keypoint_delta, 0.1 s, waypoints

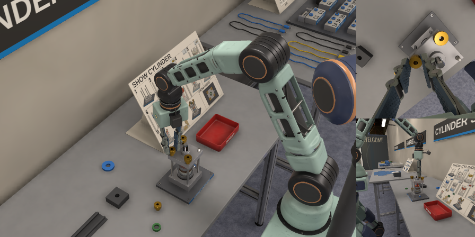R -30 1105 1077, 1 100 1, 91 -1 42, 24. Camera 1289, -1 67 74, 100 1 0

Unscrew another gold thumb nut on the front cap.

R501501501518499490480500507
